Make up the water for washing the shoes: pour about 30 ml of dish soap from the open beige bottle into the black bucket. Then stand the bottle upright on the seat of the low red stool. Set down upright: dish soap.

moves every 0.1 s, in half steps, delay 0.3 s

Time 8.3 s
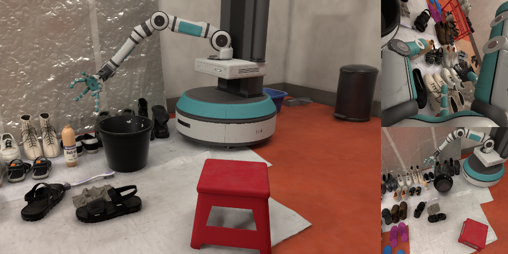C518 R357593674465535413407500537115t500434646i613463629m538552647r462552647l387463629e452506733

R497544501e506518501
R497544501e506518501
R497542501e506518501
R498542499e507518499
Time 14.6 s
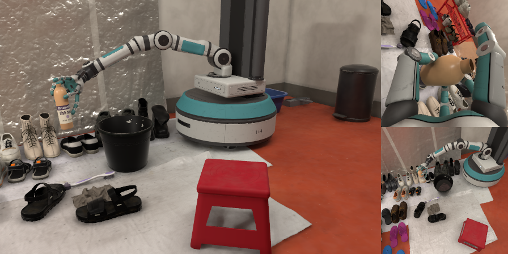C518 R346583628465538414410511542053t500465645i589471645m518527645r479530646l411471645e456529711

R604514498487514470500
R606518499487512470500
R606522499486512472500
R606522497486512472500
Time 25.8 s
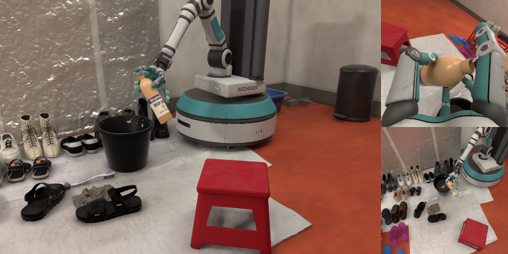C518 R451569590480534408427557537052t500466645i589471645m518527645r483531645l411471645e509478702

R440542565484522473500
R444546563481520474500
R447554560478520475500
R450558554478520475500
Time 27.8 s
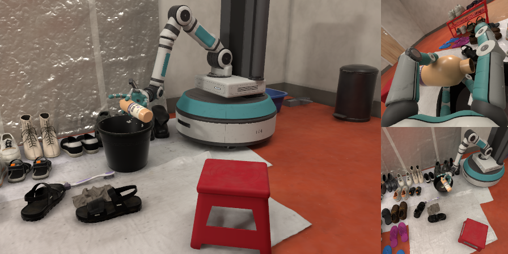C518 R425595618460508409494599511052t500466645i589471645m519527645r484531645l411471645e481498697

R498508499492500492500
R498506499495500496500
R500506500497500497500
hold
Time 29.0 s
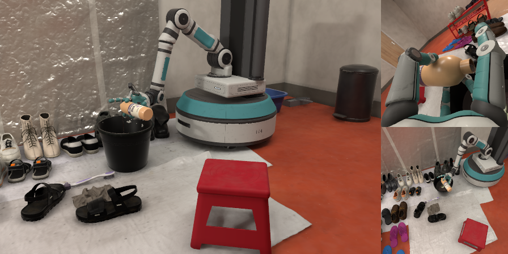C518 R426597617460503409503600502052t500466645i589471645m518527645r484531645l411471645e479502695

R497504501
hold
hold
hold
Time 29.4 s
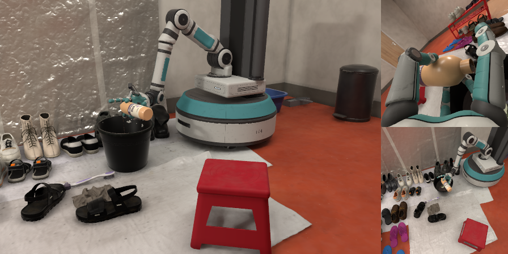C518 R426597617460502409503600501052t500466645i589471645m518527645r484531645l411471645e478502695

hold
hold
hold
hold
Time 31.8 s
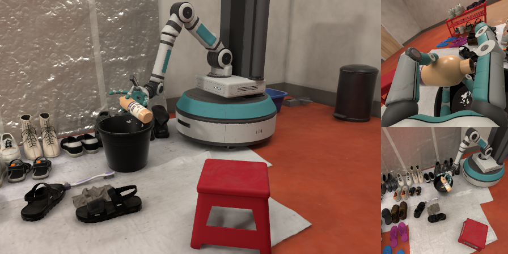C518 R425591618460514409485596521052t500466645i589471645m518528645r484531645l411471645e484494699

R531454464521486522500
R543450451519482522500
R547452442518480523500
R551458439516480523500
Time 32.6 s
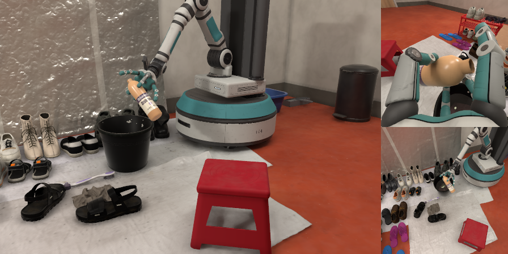C518 R440573603471529409444572541052t500466645i589471645m518527645r484531645l411471645e502479705

R560496428511478525500
R563500427511476525500
R566500426509476524500
R564500425507476525500
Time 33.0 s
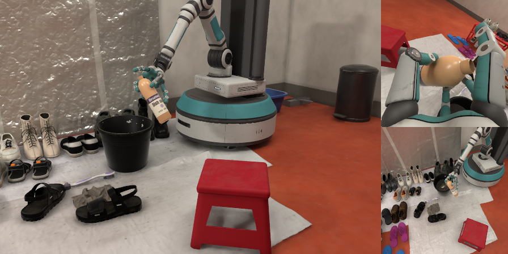C518 R453569587480534408425555537052t500466645i589471645m518528645r483531646l411471645e508478702

R564502425505476524500
R566502424503476523500
R567502423503476523500
R565500422502478521500
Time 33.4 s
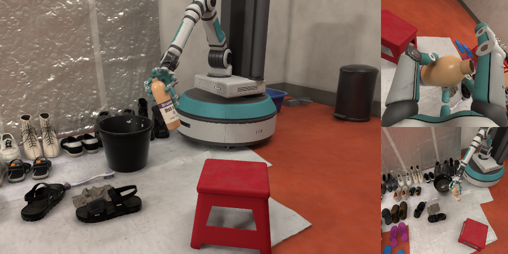C518 R468569570490538408410536525052t500466645i589471645m518528645r483531646l411471645e512480695

R565500424500478520500
R566500424500478520500
R566500424499480517500
R567500423498480514500
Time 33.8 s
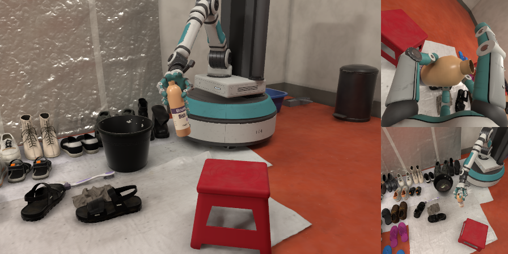C518 R484569553499539408402519509052t500466645i589471645m517528645r483531646l411471645e514485686

R565502422500482511500
R565500424499482506500
R565500424498484504500
R565500424497486501500
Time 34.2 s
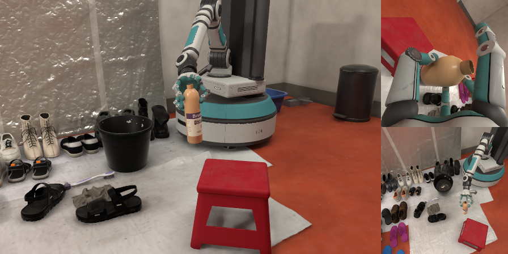C518 R500569535509539408400505493052t500466645i589471645m517528645r482531646l411471645e518492677

R566500424498488499500
R564502425499488497500
R557510431499488497500
R550518441500490500500
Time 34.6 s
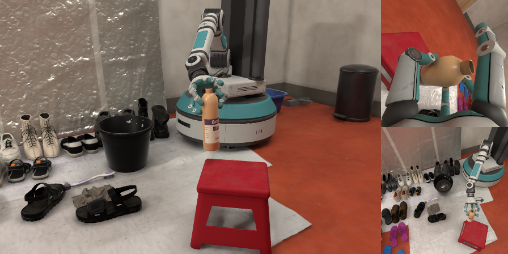C518 R515569518518539410402502481052t500466645i589471645m517528645r482530646l411471645e521502667

R537526455
R527534468
R514536482
R505532493498500499500
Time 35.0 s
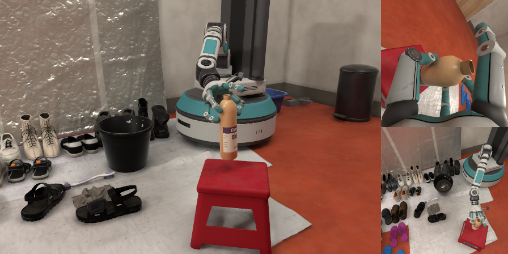C518 R528572504525539412404502473052t500466645i589471645m517528645r482530646l411471645e524518657

R499518497
hold
hold
hold
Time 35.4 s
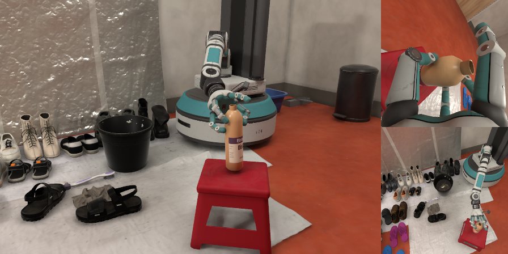C518 R531579500525539411404503473052t500466645i589471645m517528645r482530646l411471645e526527653

hold
hold
R498500504
hold
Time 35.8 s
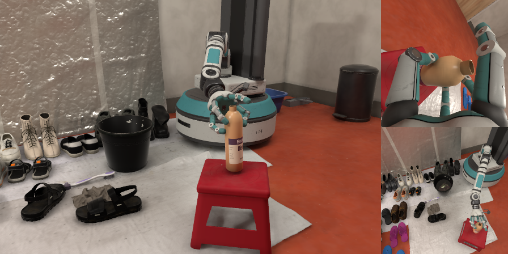C518 R531579500525539411404503473052t500466645i589471645m517528645r482530646l411471645e526528653

hold
R499502502
hold
hold
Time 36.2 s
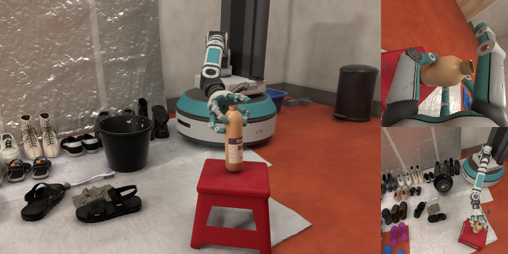C518 R531579500525539411404502473052t500466645i589471645m517528645r482530646l411471645e526527653

hold
hold
hold
hold
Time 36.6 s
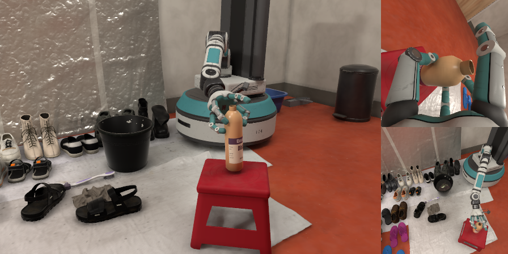C518 R531579500525539411404503473052t500466645i589471645m517528645r482530646l411471645e526527653

hold
hold
hold
R499504502501500503500
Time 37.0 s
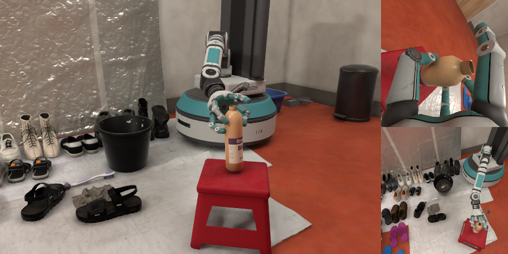C518 R531579500525539411404503473052t500466645i589471645m517528645r482530646l411471645e526527653

R499506502503500508500r514477488
R499508502503500508500
R499510502503500503500
R499512502
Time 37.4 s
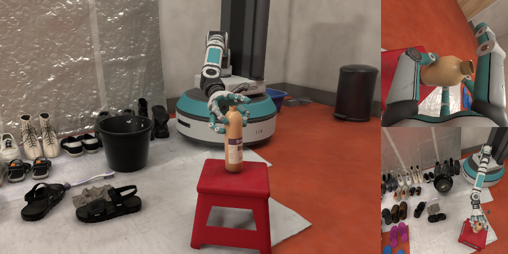C518 R531579500525540412404501473052t500466645i589471645m517528645r482530646l411471645e526527653

R499512502
R499514502
R499502502
hold
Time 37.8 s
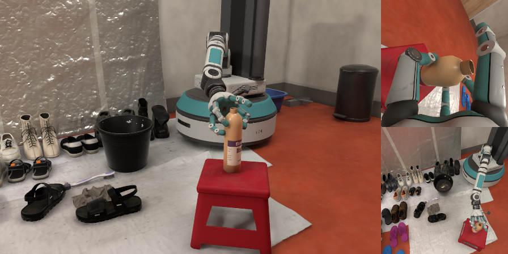C518 R531581500524542412404499473052t500466645i589471645m517528645r483531646l411471645e527528653

hold
Rr512476488
hold
hold
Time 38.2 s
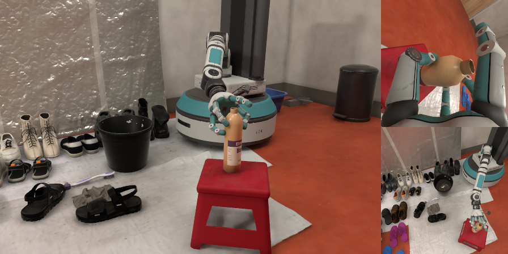C518 R531581500524542412404499473052t500466645i589471645m518528645r483531646l411471645e527528653

hold
hold
R497502501500498500500t500519492m492486494r508484494
Rt500505499m498497499r502496499
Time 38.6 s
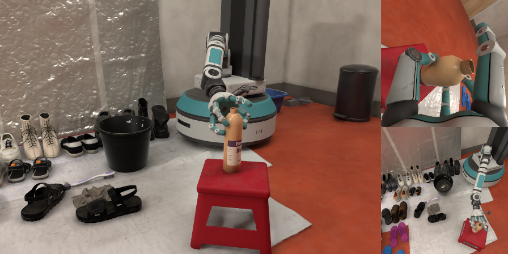C518 R531581500524542412404499473052t500466645i589471645m517527645r483531646l411471645e527528653

Rt500499500m500501500r500501500
hold
Rt500500499m501500500r500500499
R498502504
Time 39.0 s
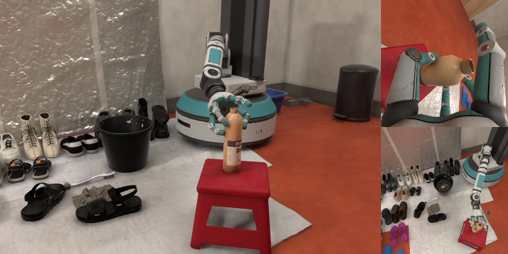C518 R531581500524542413404499473054t500465646i589471645m518528646r482531646l411471645e526528652

Rt500498500i502500499m503502500r497502500l498499499
R498500505t500492500i511497494m507508500r492506500l490497495
R495494515t500486501i513496492m510511501r488509501l487496492
R493488525t500485501i515495490m510511501r489509501l484495490
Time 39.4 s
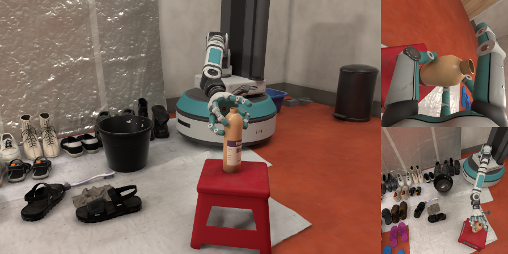C518 R531581501524542413404498473057t500463645i589471645m519529646r482533646l411471645e526528653

R489480539t500487501i512496491m509510501r491509501l485495490
R486474551t500489500i510497493m508510500r493508500l489496492
R485468559t500489500i507497494m507510500r493509500l493498494
R483470563t500490500i505498496m506509500r494508500l497499497
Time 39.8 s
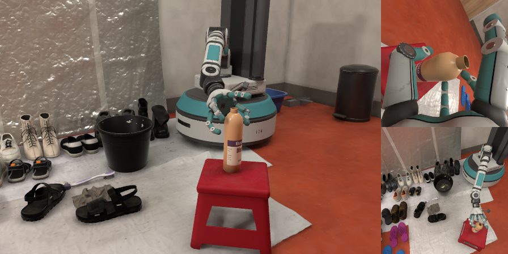C518 R530579504524542412404498473085t500448647i603467637m529540647r471541647l397467637e526523654

R485472554t500494500
R488478543t500498500i503499497l497499497
R494490524i502499498m501501500
R497500507i501500499l496499496
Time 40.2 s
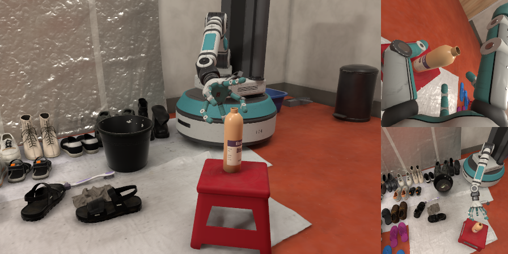C518 R527571517524542412404498473111t500436647i611464631m537551647r463551647l390464632e525506663

hold
Rl497499497
Rl498499498
hold
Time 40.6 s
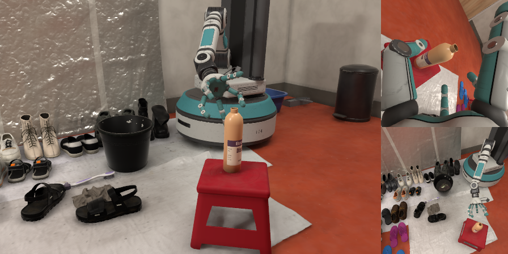C518 R526569522524542412404498473114t500435647i612463630m538552647r462552647l389464631e525500667

R498502499l497499497
hold
hold
hold
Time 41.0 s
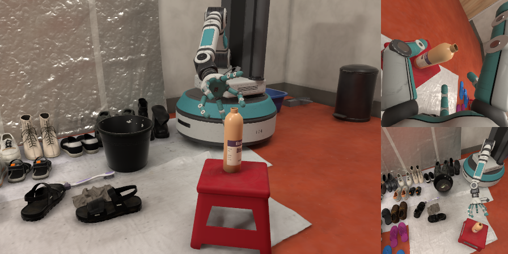C518 R526569521524542413404498473114t500435647i613464629m538552647r462552647l389464631e525500667

hold
hold
hold
hold
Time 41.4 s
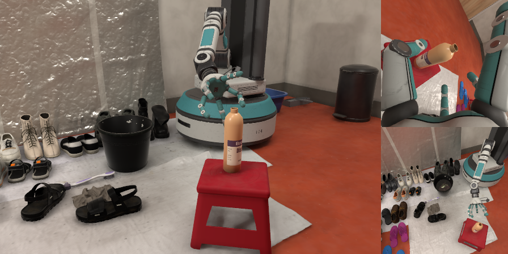C518 R525569521524542413404498473114t500435647i613464629m538552647r462552647l388464630e525500667

hold
hold
hold
hold
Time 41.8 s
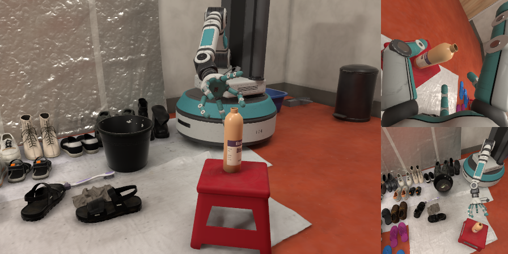C518 R526569521524542413404498473114t500435647i613464629m538552647r462552647l388464630e525500667

hold
hold
hold
hold
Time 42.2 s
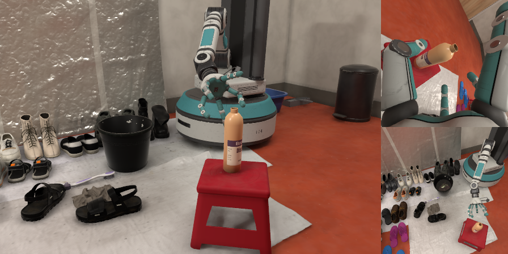C518 R526569521524542413404498473114t500435647i613464629m538552647r462552647l388464630e525500667

hold
hold
hold
hold
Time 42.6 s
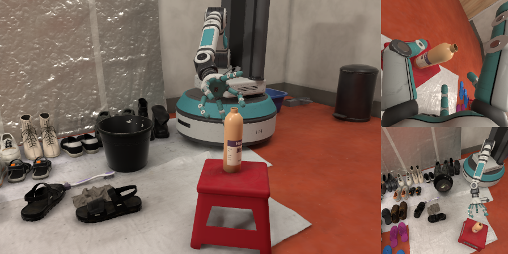C518 R526569521524542413404498473114t500435647i613464629m538552647r462552647l388464630e525500667

hold
hold
hold
hold
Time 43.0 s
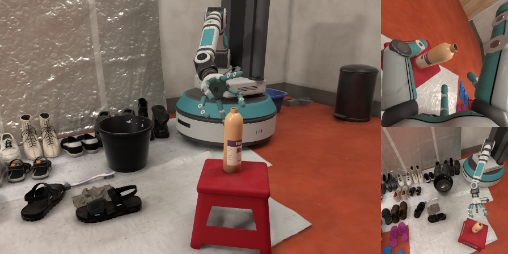C518 R526569521524542413404498473114t500435647i613464629m538552647r462552647l388464630e525500667

done
